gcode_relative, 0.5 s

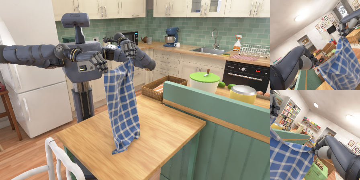R 610 -51 429, 44 46 -77, 57 52 63, 0, tips 15 51 123, 25 46 124, 2 52 127, -12 47 122, -27 49 109. L 494 148 440, 62 -11 -77, -77 6 -63, 0, tips 9 -51 121, 20 -41 122, 4 -56 128, -13 -47 121, -28 -49 109. Base. Camera 1395 -362 679, -78 48 -40, 53 85 -2

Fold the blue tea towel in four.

T1 G91 G1 X-23.9 Y-51.9 Z64.6 A1.0 B-1.2 C2.3 S0.0
T2 G91 G1 X-28.8 Y-34.9 Z56.9 A-0.4 B-1.4 C3.1 S0.0
